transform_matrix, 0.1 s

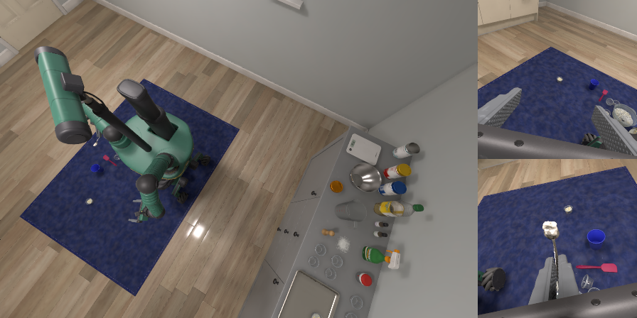R 101 -636 459, 72 16 -67, 16 -99 -6, 6. L 428 133 712, 35 -77 -53, -91 -41 -1, 110. Base. Camera 155 720 2012, -28 -10 -95, -47 88 4
right matrix: 0.671 0.156 0.725 0.101 0.059 -0.986 0.157 -0.636 0.739 -0.063 -0.671 0.459; gripper: 0.006
left matrix: 0.208 -0.914 0.349 0.428 -0.491 -0.406 -0.771 0.133 0.846 -0.011 -0.533 0.712; gripper: 0.110
base: 0.000 0.000 0.000

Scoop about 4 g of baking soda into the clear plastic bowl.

right matrix: 0.693 0.128 0.710 0.072 0.046 -0.990 0.134 -0.618 0.720 -0.060 -0.691 0.417; gripper: 0.000
left matrix: 0.208 -0.914 0.349 0.429 -0.491 -0.406 -0.771 0.133 0.846 -0.011 -0.533 0.711
